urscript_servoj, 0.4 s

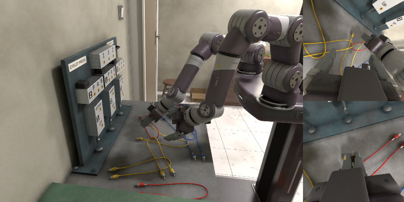R joints -40 68 4 74 94 -28 -58, 586 117 73, 66 -5 -75, -8 -100 0, 12. L joints 29 14 56 97 -73 -46 62, 460 233 139, 64 -44 -63, 0 -82 57, 94. Torso joints 683. Base. Camera 426 961 592, 13 -90 -42, -99 -14 0
servoj([-0.6985, 1.1809, 0.0651, 1.2887, 1.6412, -0.4873, -1.0169]) # right
rq_move(223) # right
servoj([0.5041, 0.2504, 0.9839, 1.6960, -1.2788, -0.8080, 1.0900]) # left
rq_move(0) # left
set_torso([0.683])
set_base([0.000, 0.000, 0.0000])

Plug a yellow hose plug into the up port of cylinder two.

servoj([-0.7901, 0.8380, 0.1557, 1.5496, 1.4419, -0.6160, -0.7748]) # right
rq_move(255) # right
servoj([0.5036, 0.2506, 0.9840, 1.6956, -1.2777, -0.8071, 1.0899]) # left
set_base([0.000, 0.000, 0.0002])
